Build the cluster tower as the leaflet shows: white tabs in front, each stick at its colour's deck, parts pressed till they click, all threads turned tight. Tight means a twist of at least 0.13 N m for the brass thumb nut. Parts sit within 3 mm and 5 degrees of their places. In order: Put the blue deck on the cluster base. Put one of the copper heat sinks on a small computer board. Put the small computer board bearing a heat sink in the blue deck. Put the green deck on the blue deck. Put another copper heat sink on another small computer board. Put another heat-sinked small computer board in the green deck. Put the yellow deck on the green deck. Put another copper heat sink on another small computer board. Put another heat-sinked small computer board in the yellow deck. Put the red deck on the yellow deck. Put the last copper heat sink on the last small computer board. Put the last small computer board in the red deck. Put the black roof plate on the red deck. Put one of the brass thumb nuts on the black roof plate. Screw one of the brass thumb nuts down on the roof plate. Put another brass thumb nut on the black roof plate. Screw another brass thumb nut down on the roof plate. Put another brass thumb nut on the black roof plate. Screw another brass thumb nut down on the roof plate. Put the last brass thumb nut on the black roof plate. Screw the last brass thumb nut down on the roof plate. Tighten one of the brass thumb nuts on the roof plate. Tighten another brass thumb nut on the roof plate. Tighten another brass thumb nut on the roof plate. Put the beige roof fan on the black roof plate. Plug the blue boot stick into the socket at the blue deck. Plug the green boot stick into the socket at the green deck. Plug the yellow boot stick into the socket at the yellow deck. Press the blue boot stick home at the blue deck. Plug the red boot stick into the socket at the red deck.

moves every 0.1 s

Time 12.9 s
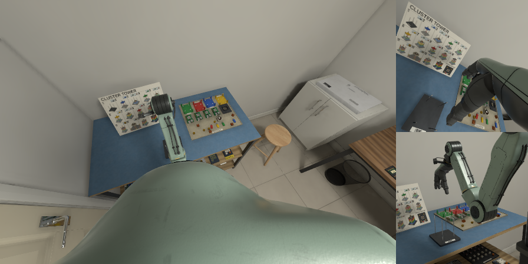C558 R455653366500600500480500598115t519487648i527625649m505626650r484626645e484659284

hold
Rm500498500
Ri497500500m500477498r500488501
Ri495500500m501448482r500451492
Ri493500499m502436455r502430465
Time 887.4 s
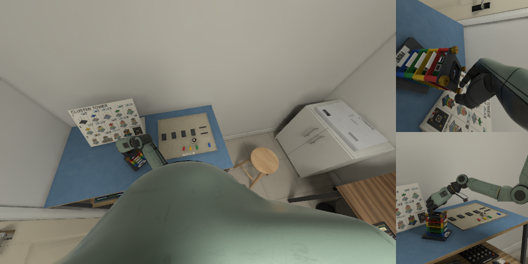C558 R384700351467569564411500454010t519537649i521578650m508553589r487548579e482665265

Rt500502500i500496500
R500500500t500500499i500494500
Ri501494500
Ri501494500
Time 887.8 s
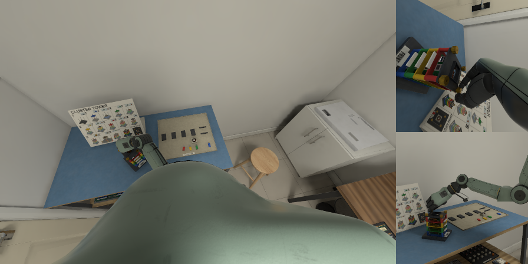C558 R384700351467569564411500455006t519537649i521572651m508553589r487548579e482665264

Rt501507499i501494498
Rt501517495i502485494m500500497r500500497
Rt503526491i504477490m500499496r500500496
R501500500500501500500t503527490i505475489
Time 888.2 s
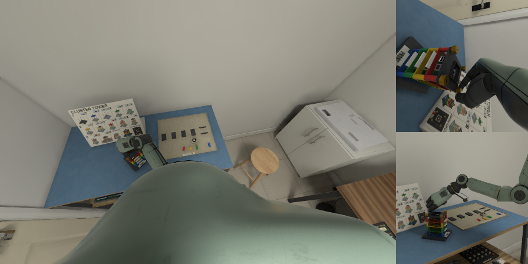C558 R384700351467569564411500455003t519540648i521570650m508553587r487548577e482665264

R500500498500508500500t503529489i505472487m500500496r500500497
R499501497500515500500m500500496r500500497
R499502496499518499500t504528489m500500496r500500497
R499500497500519499500t507529489m500500496r500501497
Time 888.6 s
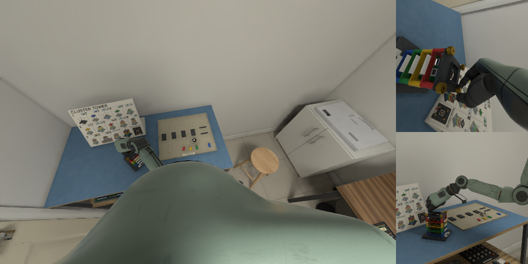C558 R384700351480570569404500472002t517540648i524569650m508552582r487548573e482665262

R498500497500519500500i502474488m500500496r500501497
R498500497500519500500
R498500497501519500500t509530489m500501497r500501497
R498500498501517500500
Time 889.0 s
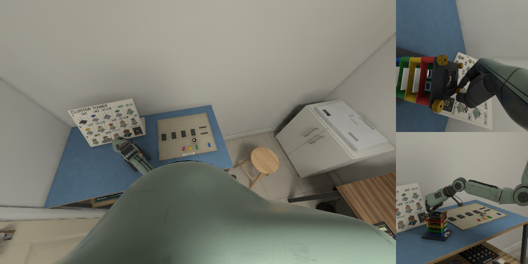C558 R384700351500570572400500500002t517539648i524568649m508553578r487550570e480665259

R499500499501510500500t510531488r500501498
Rm500501499r499502499
R501500498500501499500
hold
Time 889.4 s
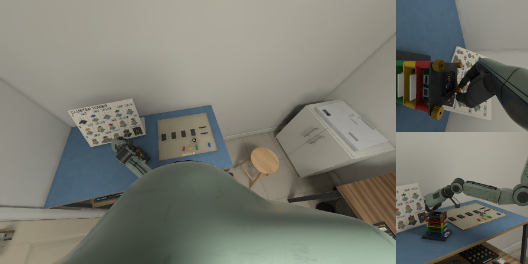C558 R384700351506569572400499509002t518540648i524568649m508554576r486552567e479665259

hold
Rt508523492i502481492
Rt503508498i500493498
Rt500499500i499500500
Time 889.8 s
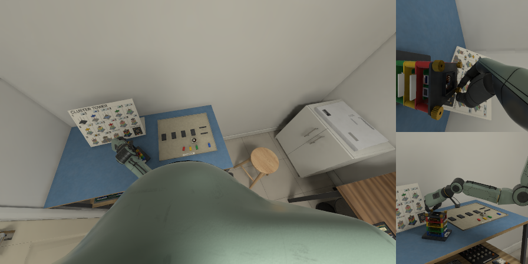C558 R384700351506569572400500509004t517539649i524569650m508554576r486552567e478665259

Ri499500500
Ri501500500
Rt501500499i501500499
Rt501498499i500502499
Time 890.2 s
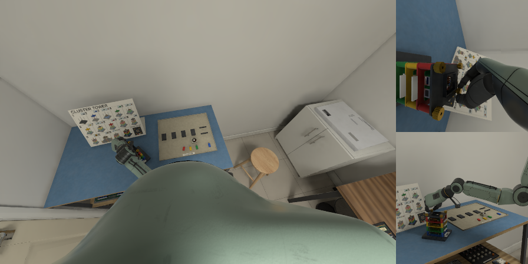C558 R384700351506569572400500509007t517537649i524571650m508554576r486552567e479665259

R501499500t502496500i499505500m500499504r500498503
Rt502496500i498507500m500499507r501497507
Rt501499501i497504501m500500507r501497508
Rm500500507r500499507
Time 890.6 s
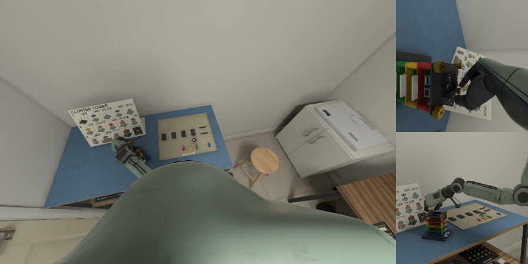C558 R384700351507569572400500509013t519533649i521578650m508553583r487549575e479665259

Rt501501500m499499506r500500505
R499500500
Rm500500502r500500502
Rm500500502
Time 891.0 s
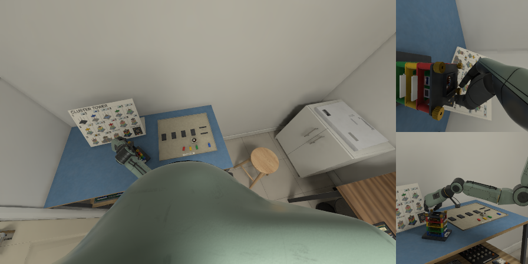C558 R384700351507569572400500509012t520534648i521578651m508552588r486549579e479665259

R500500500500499500500
R502500499500492500500m500500501
R503500499499485500500
R504500500499482500500
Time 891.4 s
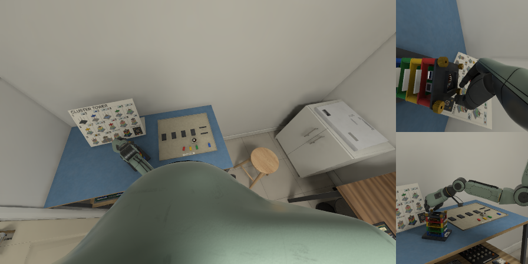C558 R384700351496570572400500494012t520534648i521578651m508552589r486549579e481665259

R504500500500482501500
R503500501500482501500
R502500501500484500500
R501500501500490500500
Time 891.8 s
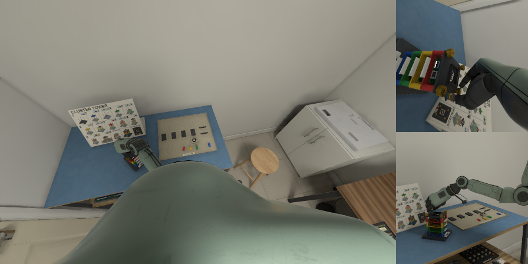C558 R384700351479569569404500471012t520534648i521578651m508552589r486549579e482665261

hold
hold
Rt500501500i500497499
Rt500504501i501494500
Rt500504500
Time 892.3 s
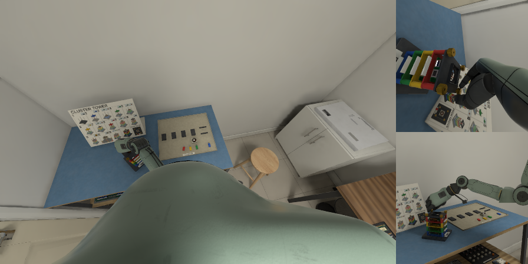C558 R384700351477569568405500468009t520535649i521575650m508552589r486549579e482665261

Rt500505500i500495500
Rt500501500i500494500
Ri500498500
Rt501512497i502488496m500500498r500500499
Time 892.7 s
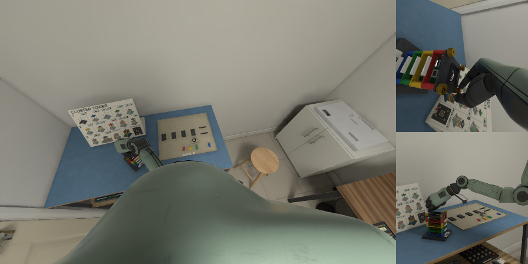C558 R384700351477569568405500468006t520537649i521571651m508552589r486549579e482665261

Rt502524492i504478491m500500496r500500496
R501500500500501500500t503531488i505471487
R500500500500507500500i505472487m500500496r500500496
R498500499500514500500t503530488i505470486m500500496r500500497
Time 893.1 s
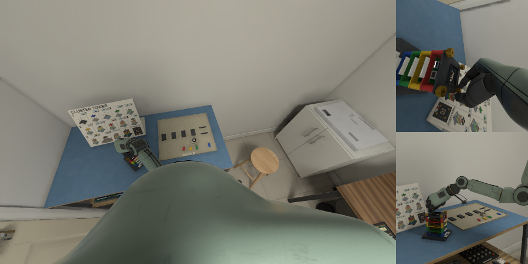C558 R384700351482569570403499476002t520540648i523569650m508552584r486549575e482665261

R497500498500518500500m500500496r500500497
R497500499500519499500m500500496r500501497
R498500500500519499500
R498499500500517500500t506531488i505472487m500500496r500501497
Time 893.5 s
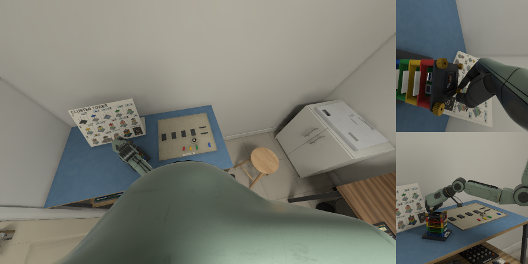C558 R384700351502570572400500503003t517538649i522568650m508552580r486550571e480665259

R499499500500510500500
R501499500501504500500m500501497r500501497
hold
R501499500
Rt506525492i504479492r500501499
Rt502509498i501493498r500500501
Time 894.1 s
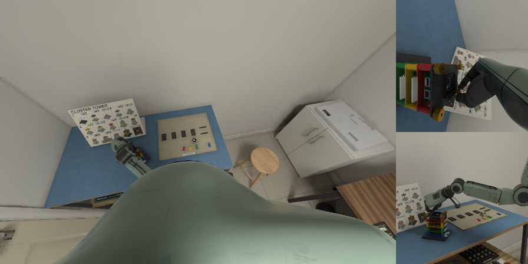C558 R384700351506569572400499509004t517538649i523568650m508554576r486551568e479665259

Rt500499500i499500500
Ri499500500r500499501
Ri500500499
Rt500500499i500500499
Rt500497499i499502499
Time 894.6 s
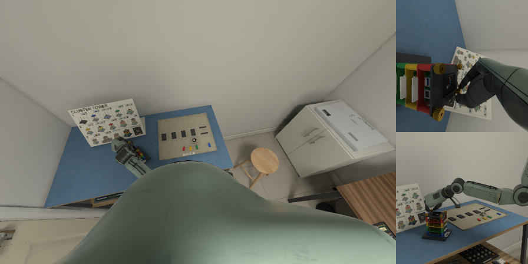C558 R384700351506569572400500509007t517536649i522571650m508554576r486550569e479665259

Rt501495500i499506500m500499503r500499503
Rt502497500i499508500m500500505r500499506
Rt502500500i499506500m500497507r500499507
Ri499502500m500500508r500499506
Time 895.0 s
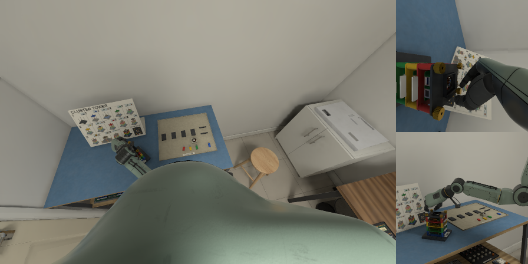C558 R384700351507569572400500509014t518533648i521578650m508553580r486549573e479665259

Ri500499500m500500506r500499505
Rm500502504
Rt500501500m500500503
hold
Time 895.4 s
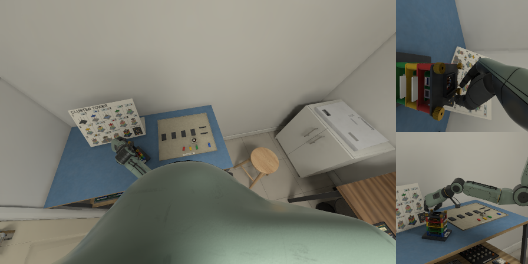C558 R384700351507569572400500509012t519534648i521578650m508552588r486548579e479665259

R500500500500499500500
R501500500499493500500
R503500500499487500500
R504500500500485500500
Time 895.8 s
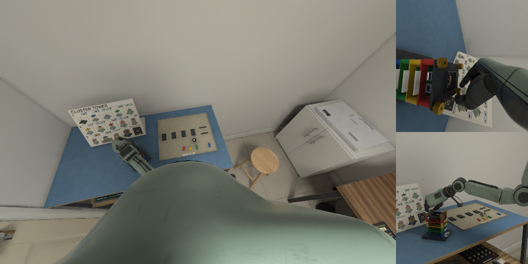C558 R384700351497570572400500496011t519535648i521578650m508552589r486548579e480665259

R504500500500484500500
R503500501500483500500
R502500501500483500500
R502500501500484500500
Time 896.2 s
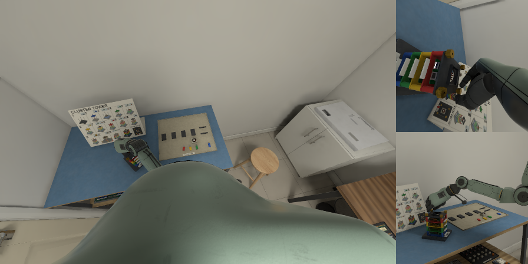C558 R384700351479569569404500471011t519535648i521578650m508552589r486548579e482665260

R502500502500484500500
R503500502499484500500
R503500501499486500500
R501500501500492500500
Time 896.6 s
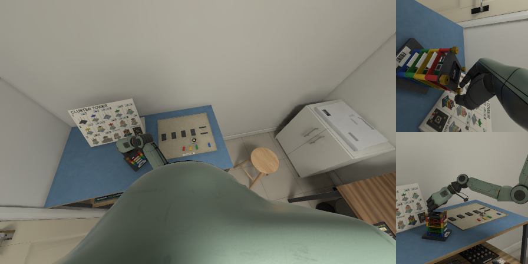C558 R385699351464569563413499451011t519535648i521578650m508552589r486548579e482665265

hold
hold
hold
Rt500504500i500497500
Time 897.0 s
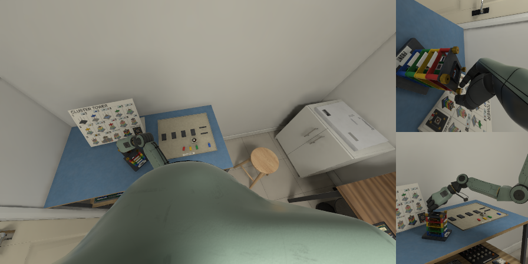C558 R385700351464569562413500451011t519535648i521578650m508552589r486548579e482664265

hold
Ri500497500
Rt500503500i500497500
Rt500498500i500497500
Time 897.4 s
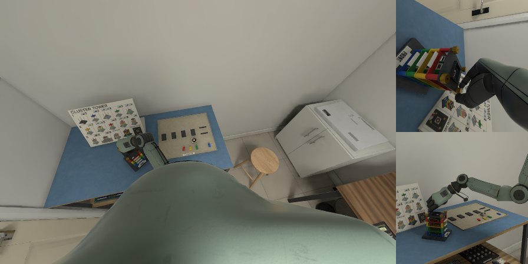C558 R385700351464569562413500451006t519538648i521574650m508552589r486548579e482664265

Rt500498500i500497500
Ri500496500
Rt501506499i501496499
Rt502518495i503485494m500500497r500501497
Rt503527491i504476490m500500496r500500496
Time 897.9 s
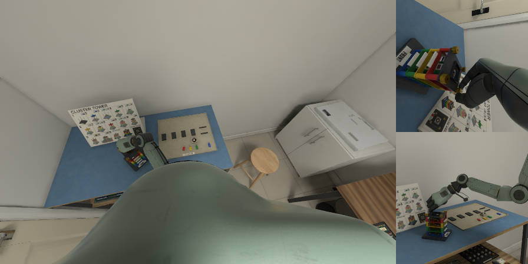C558 R385700351464569562413500451003t519539648i522570649m508552587r486549578e482664265

Rt503528489i504474488
Ri505474489m500500496r500500497
R499500499500506499500t504527489m500500496r500500497
R500504496499513498500t506523491m500500496r500500497
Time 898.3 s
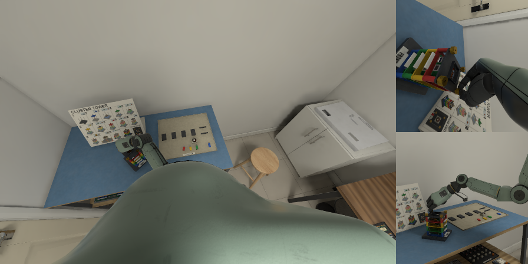C558 R384699351469570565410500456000t513552644i522567648m508552582r486549573e482664265

R501502499500516499500m500500496r500501497
R502501500500516500500t510517494m500500496r500501497
R502501500500517500500m500500496r500501497
R502501499500517500500m500501497r500501497
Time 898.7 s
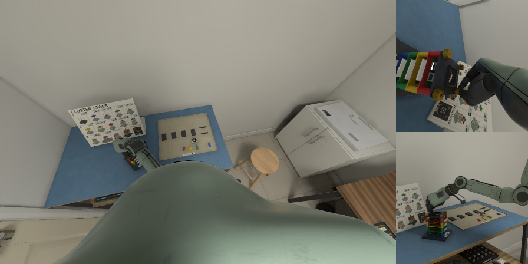C558 R384699351486570570402500480000t513553644i522566648m508552577r486550570e482665261

R502501499500517500500
R502501498500517500500
R501502498500516500500t509513494m500501499r500502499
R501502497500514499500
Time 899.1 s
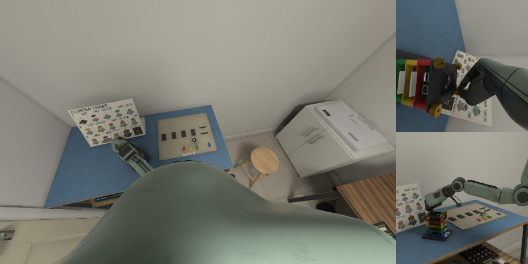C558 R383699351502570572400500504000t512554644i523564648m508554576r486552568e480665259

R502502497500509499500
Rt510513495i504478490
hold
hold
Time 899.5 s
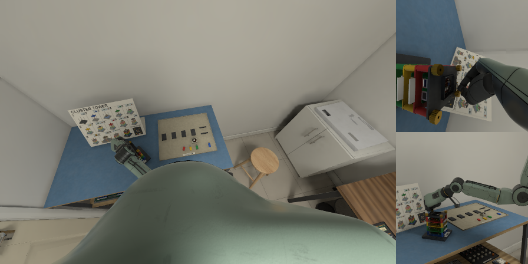C558 R383699351506570571400500509000t513561641i523562647m508554575r486552567e479665259

Rt504480508i498510503m500498510r500497509
Rt504476508i498513503
Rt504476507i498514502r500499508
Rt507479505m499500503r500499505
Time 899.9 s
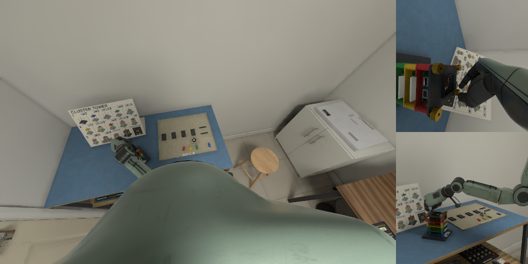C558 R383699351506570572400500509004t513541647i521575650m508552585r486550577e478665259

Rt509486503i499504500m499500503r500499504
Rt509491501
Rt503499500m500500503
R500499500t499503499
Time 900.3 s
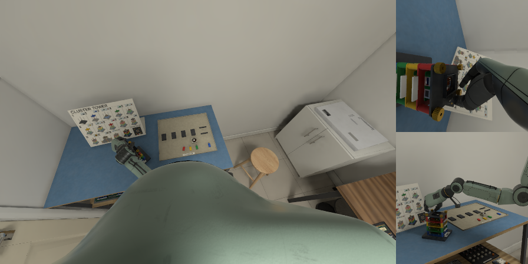C558 R384700351507570571400500509015t522531649i521578650m508552589r486548580e479665259

Rt498504500
Rt498503500
hold
hold
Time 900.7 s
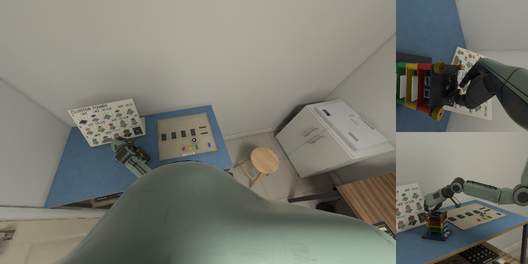C558 R384700351507570571400500509012t519534649i521578650m508552589r486548580e479665259

hold
hold
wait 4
R502500500500494500500
R505500501501487500500
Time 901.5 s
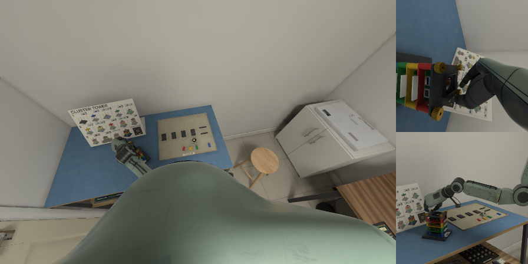C558 R384700351506570571400500508012t519534649i521578650m508552589r486548580e479665259

R506500502501485501500t500501499
R505500501500484501500
R503500501500484500500
R502500501500484500500
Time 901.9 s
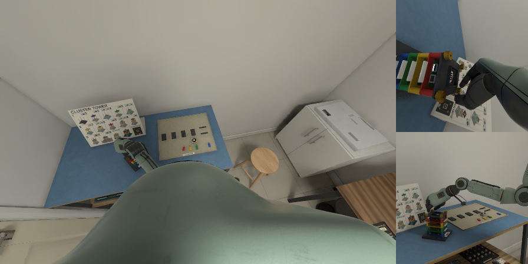C558 R385700351486569571402500481011t519535648i521578650m508552589r486548580e483666259

R502500501500485500500
R502500501500486500500t500500501
R501500501499491500500
hold
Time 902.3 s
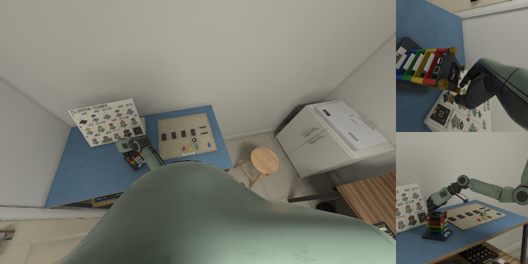C558 R385700351473569567407499463011t519535649i521578650m508552589r486548580e483665262

hold
Rt500503500i500498500
Rt500506500i500495500
Rt500506500i501495500
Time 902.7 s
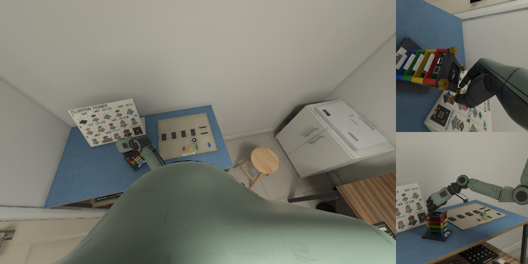C558 R385700351473569567407499462008t519537649i521576650m508552589r486548580e483665262

Rt500501500i501494500
Rt500500499i501494500
Rt500507498i500495499
Rt501520494i502485494m500500497r500500497
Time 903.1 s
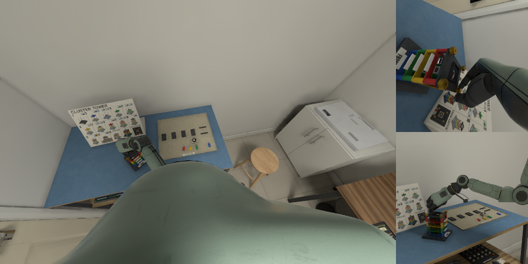C558 R385700351473569567407499462005t519538649i521571651m508552589r486548580e483665262

R501500500t503530489i504476489m500500496r500500496
R501500500500501500500t504533487i505472487
R499500499500507500500t504531488m500500496r500500496
R498499497500512499500m500500496
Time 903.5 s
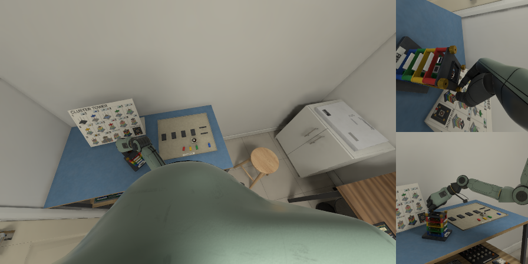C558 R385700351476569568406499467001t519541648i524571650m508552585r486548575e483665261

R498500497500515499500m500500496r500500497
R498501497500516500500t504530488m500500496r500501497
R498500497500516500500
R498500497500516500500t506531488m500500496r500501497
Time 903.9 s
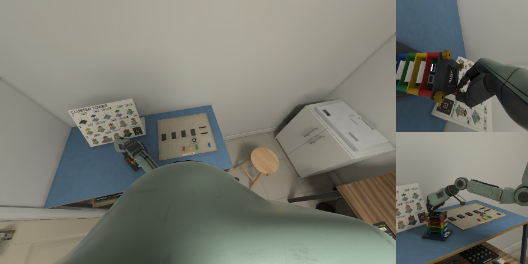C558 R385700351492570571401499489002t518541649i525570650m508552580r486549571e482665259

R498500498501516500500
R498500499501514499500m500501497r500501497
R499500498500508499500
R500500498500503500500t508532487i501474488m500502499r500502498
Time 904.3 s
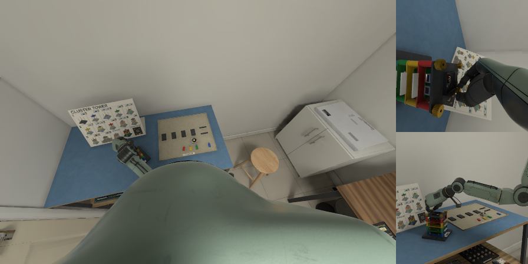C558 R385700351505570572400500508002t518540649i525569649m508553576r486550568e480665259

hold
hold
Rt507525491i502481492
Rt503509498i501493498
Rt501500500i501500500
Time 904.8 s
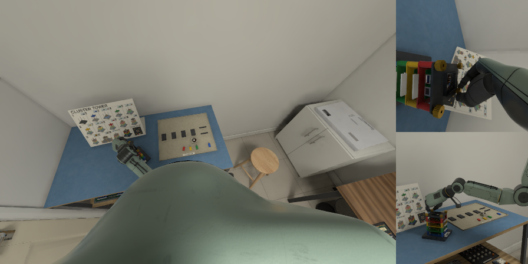C558 R385700351505569572400499508004t517539649i524570649m508554576r486552567e480665259

Rt500499500i500501500
hold
Rt500500499i500501500
Rt501498500i500502500
Rt501494500i499506500m500499504r500498504
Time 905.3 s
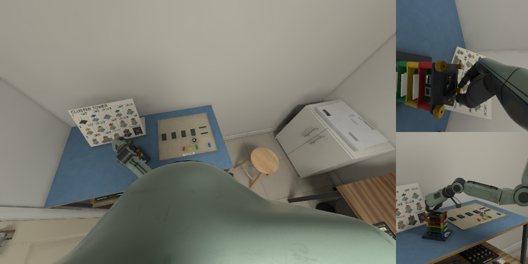C558 R385700351506569572400499509008t517537649i524573650m508554576r486552567e480665259

Rt501496500i497507500m500499507r500499506
Rt501498499i497504500m500500507r500499506
Rt501501500m500500507r500499507
Rt501501500i499499500m500501504
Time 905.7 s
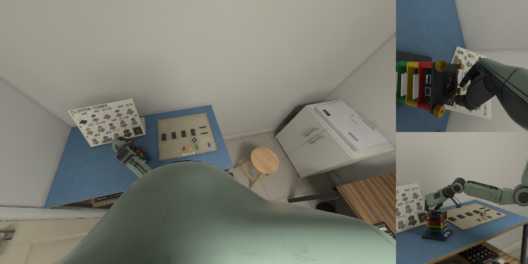C558 R385700351506569572400499509014t518533648i521579650m508554583r486550573e480665259

Rm500500503r500498505
Rm500500502
hold
R500498500m500500502
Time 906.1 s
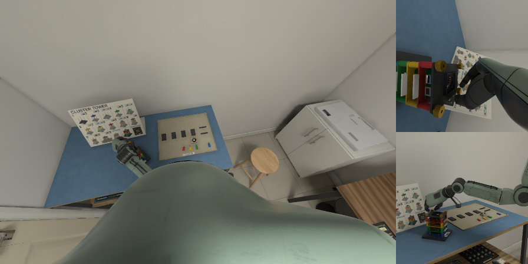C558 R385700351506569572400499509013t519534649i521578650m508553587r487548579e480665259

R500490499
R501481496m500499502
R503481484500501500500
R504487471
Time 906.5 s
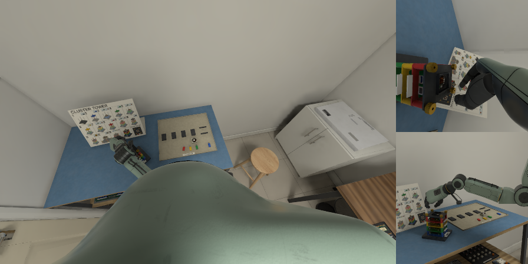C558 R385693348506569572400499509012t519534649i521578650m508553589r487548580e481666257

R505494464500502499500
R506498463
R506502464500502500500
R505506465
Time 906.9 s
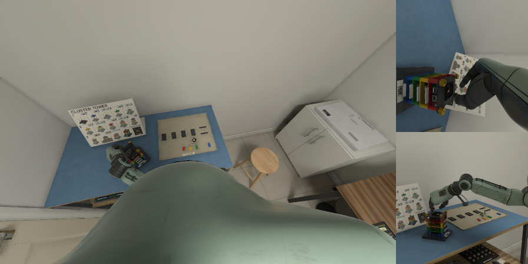C558 R388692334508569572401500511012t519534649i521578650m508552590r487548580e487667251

R505509470500501499500
R504508476
R502505487499501500500
hold
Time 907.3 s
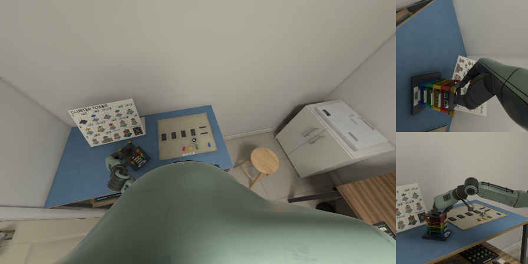C558 R390695322509569572401500513012t519534649i521578650m508552590r487548580e492668247

hold
hold
R500500500
R500500499
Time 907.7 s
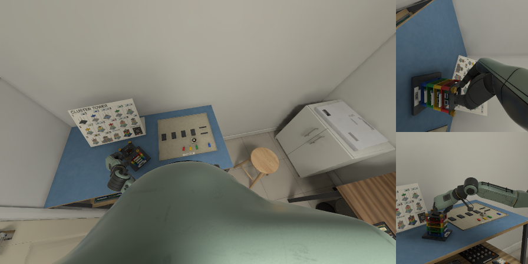C558 R390695322510570571401500513012t519534649i521578650m508552590r487548580e492668247

hold
hold
hold
hold
R500504500
